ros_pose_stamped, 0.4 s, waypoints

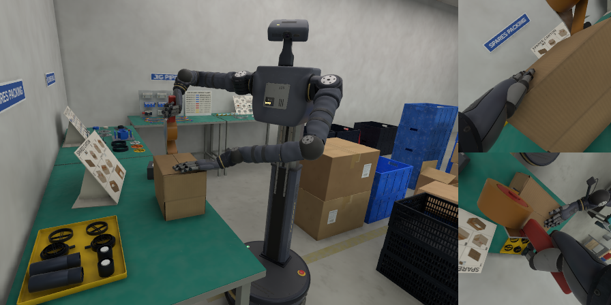R 486 -387 424, 87 -30 -39, -15 60 -79, 0, tips 41 63 102, 20 38 75, 5 40 73, -10 38 59, -22 38 54. L 483 -175 156, 30 -34 -89, -61 65 -46, 30, tips 55 -104 74, 27 -143 97, 5 -154 102, -17 -145 97, -40 -122 85. Base. Camera 1252 554 625, -78 -55 -30, -59 80 5
right_pose: {position: {x: 0.4859, y: -0.3873, z: 0.4241}, orientation: {x: -0.284, y: 0.783, z: -0.346, w: 0.431}}
right_gripper: {position: 0.0000}
right_thumb: {thumb_x: 0.0409, thumb_y: 0.0628, thumb_z: 0.1024}
right_index: {index_x: 0.0203, index_y: 0.0384, index_z: 0.0752}
right_middle: {middle_x: 0.0054, middle_y: 0.0403, middle_z: 0.0734}
right_ring: {ring_x: -0.0099, ring_y: 0.0375, ring_z: 0.0586}
right_little: {little_x: -0.0223, little_y: 0.0377, little_z: 0.0541}
left_pose: {position: {x: 0.4835, y: -0.1752, z: 0.1557}, orientation: {x: -0.357, y: 0.904, z: -0.221, w: 0.081}}
left_gripper: {position: 0.0296}
left_thumb: {thumb_x: 0.0554, thumb_y: -0.1039, thumb_z: 0.0744}
left_index: {index_x: 0.0269, index_y: -0.1434, index_z: 0.0971}
left_middle: {middle_x: 0.0048, middle_y: -0.1535, middle_z: 0.1017}
left_ring: {ring_x: -0.0172, ring_y: -0.1447, ring_z: 0.0974}
left_little: {little_x: -0.0400, little_y: -0.1224, little_z: 0.0850}
base: {forward: 0.0000, left: 0.0000, turn_left: 0.000}

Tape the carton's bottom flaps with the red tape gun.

right_pose: {position: {x: 0.5116, y: -0.3461, z: 0.4249}, orientation: {x: -0.342, y: 0.769, z: -0.394, w: 0.371}}
right_thumb: {thumb_x: 0.0338, thumb_y: 0.0740, thumb_z: 0.0969}
right_index: {index_x: 0.0202, index_y: 0.0427, index_z: 0.0526}
right_middle: {middle_x: 0.0075, middle_y: 0.0413, middle_z: 0.0535}
right_ring: {ring_x: -0.0100, ring_y: 0.0375, ring_z: 0.0590}
right_little: {little_x: -0.0213, little_y: 0.0379, little_z: 0.0540}
left_pose: {position: {x: 0.4837, y: -0.1737, z: 0.1458}, orientation: {x: -0.358, y: 0.907, z: -0.208, w: 0.081}}
left_gripper: {position: 0.0291}
left_thumb: {thumb_x: 0.0584, thumb_y: -0.1023, thumb_z: 0.0764}
left_index: {index_x: 0.0269, index_y: -0.1416, index_z: 0.0989}
left_middle: {middle_x: 0.0046, middle_y: -0.1503, middle_z: 0.1053}
left_ring: {ring_x: -0.0172, ring_y: -0.1427, ring_z: 0.1004}
left_little: {little_x: -0.0400, little_y: -0.1222, little_z: 0.0851}
